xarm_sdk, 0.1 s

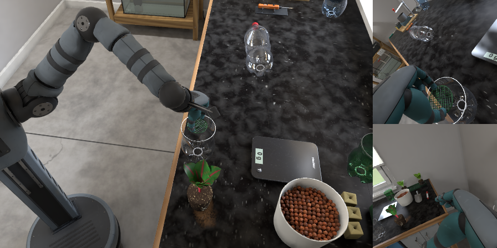R 394 -70 357, -10 84 -54, 98 17 9, 96, tips 15 -12 123, 21 106 124, 4 106 125, -13 107 122, -28 104 102. L 323 548 171, 0 -1 -100, 41 -91 1, 28, tips 15 -16 124, 15 -73 125, 6 -44 67, -10 -41 59, -21 -41 53. Camera 767 203 849, -52 36 -78, 58 81 -2
right.set_servo_cartesian([394.0, -70.3, 356.8, 170.4, -56.9, 107.9])
right.set_gripper_position(850)
right.move_thumb(14.9, -12.0, 123.1)
right.move_index(21.1, 105.6, 124.2)
right.move_middle(3.9, 106.3, 125.3)
right.move_ring(-12.6, 106.7, 121.6)
right.move_little(-28.2, 104.3, 102.2)
left.set_servo_cartesian([323.4, 547.6, 170.7, 179.5, 0.1, 24.1])
left.set_gripper_position(247)
left.move_thumb(14.9, -15.7, 124.4)
left.move_index(15.2, -72.9, 125.0)
left.move_middle(6.3, -44.4, 66.6)
left.move_ring(-10.3, -41.4, 58.9)
left.move_little(-21.4, -41.0, 53.4)

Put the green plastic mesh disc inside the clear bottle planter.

right.set_servo_cartesian([394.3, -70.5, 356.7, 170.4, -57.0, 108.0])
left.set_servo_cartesian([324.6, 547.9, 157.8, 179.5, 0.2, 24.1])
left.set_gripper_position(114)
left.move_thumb(15.1, -20.0, 124.1)
left.move_index(15.7, -68.9, 124.4)
left.move_middle(6.3, -43.9, 66.9)
left.move_ring(-10.5, -41.6, 58.8)
left.move_little(-20.6, -40.6, 53.8)
